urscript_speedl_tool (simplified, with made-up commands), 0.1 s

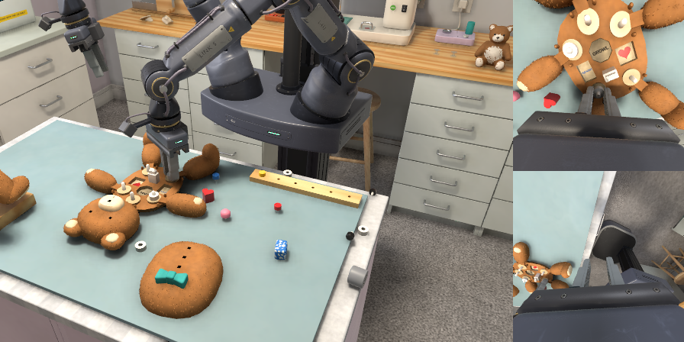R -412 440 1128, 26 97 -1, 3 1 100, 28. L -195 576 847, 0 100 0, -60 0 80, 19. Base. Camera 625, 0 56 83, 100 0 0

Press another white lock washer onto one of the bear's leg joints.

right: speedl(in_tool([0.000, 0.000, 0.000, 0.00, 0.00, 0.00]), a=5)
right: rq_move(189)
left: speedl(in_tool([0.000, 0.000, 0.000, 0.00, 0.00, 0.00]), a=5)
left: rq_move(254)
set_base([0.000, 0.000, 0.00])
